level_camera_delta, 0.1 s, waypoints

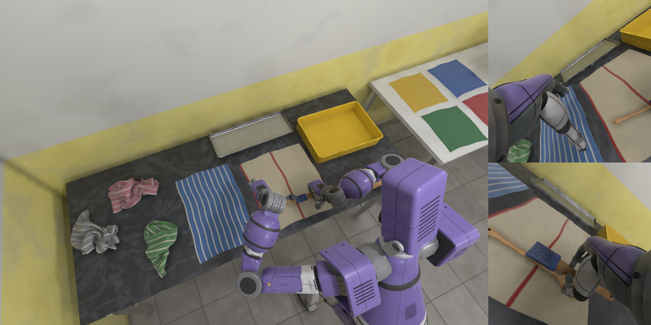R 338 1231 503, 0 100 0, -34 0 94, 7, tips 18 31 106, 18 62 108, 6 44 63, -11 42 56. L 73 1049 424, 0 100 0, 38 0 -92, 96, tips 15 12 123, 21 -106 124, 4 -106 125, -12 -107 122. Base. Camera 1308, 0 87 49, 100 0 0

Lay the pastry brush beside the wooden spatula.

R478503487500498500493t500504497i501493497m500500500r500500500 L500500500500500500500 B500500500
